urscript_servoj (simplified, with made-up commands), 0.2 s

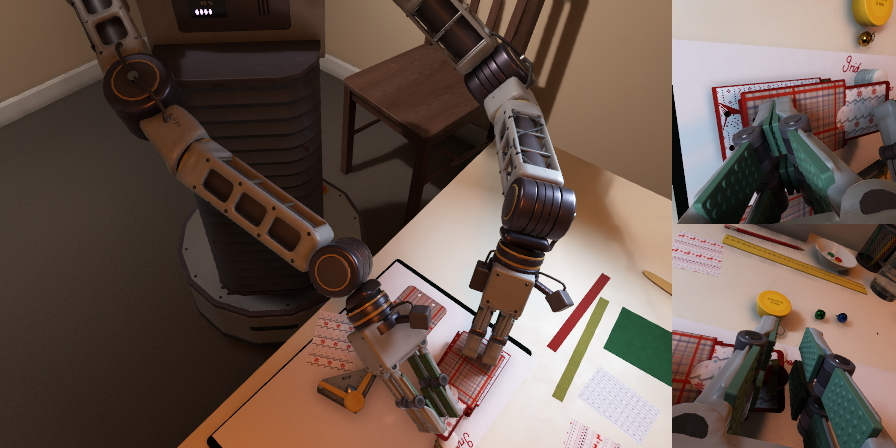R joints 70 -18 -88 31 -147 23 39, 781 282 68, 71 50 -49, 61 -79 9, 21. L joints 30 46 -23 88 59 -73 76, 686 375 47, 43 -24 -87, 77 -41 49, 0. Torso joints 257. Camera 1013 133 738, -65 4 -76, 7 100 0
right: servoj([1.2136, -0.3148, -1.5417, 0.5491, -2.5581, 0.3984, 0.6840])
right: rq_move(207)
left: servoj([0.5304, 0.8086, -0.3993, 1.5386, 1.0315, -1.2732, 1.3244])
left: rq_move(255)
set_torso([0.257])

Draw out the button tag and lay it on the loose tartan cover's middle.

right: servoj([1.2248, -0.3242, -1.5400, 0.4876, -2.4773, 0.3631, 0.5930])
right: rq_move(220)
left: servoj([0.5303, 0.8066, -0.4027, 1.5315, 1.0300, -1.2731, 1.3215])
